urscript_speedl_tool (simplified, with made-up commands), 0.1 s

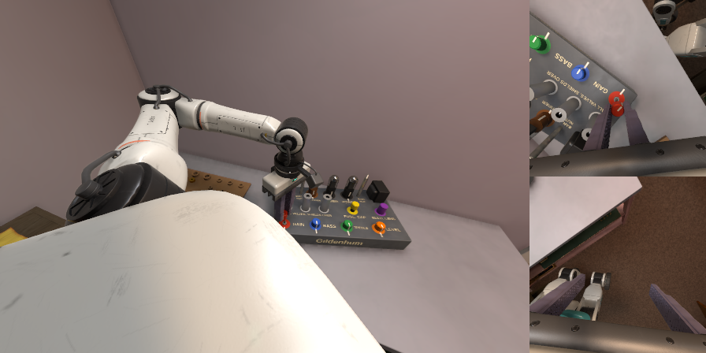R 352 245 -193, 0 100 0, 47 0 -88, 128. L 56 431 341, 0 100 0, -75 0 -67, 24. Base. Head 62 40. Camera 1337, 0 64 77, 100 0 0

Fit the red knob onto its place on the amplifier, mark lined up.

right: speedl(in_tool([0.000, 0.000, 0.000, 0.00, 0.00, 0.00]), a=5)
right: rq_move(0)
left: speedl(in_tool([0.017, -0.003, 0.024, 0.02, 0.01, -0.19]), a=5)
left: rq_move(255)
set_base([0.000, 0.000, 0.00])
set_head([0.00, 0.00])
